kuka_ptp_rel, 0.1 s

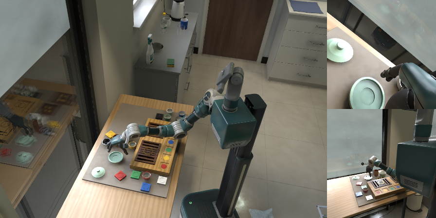R joints 28 12 -12 88 -5 -83 35, 632 -210 81, -1 0 -100, 90 -44 0, 96, tips 15 -10 124, 23 104 125, 6 104 125, -10 40 66, -21 39 60. Torso joints 714. Base. Camera 703 1066 1538, -20 -73 -66, -97 23 4

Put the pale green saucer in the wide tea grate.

PTP_REL {A1 0.41, A2 -0.18, A3 -0.06, A4 -1.12, A5 -0.10, A6 0.69, A7 0.04}
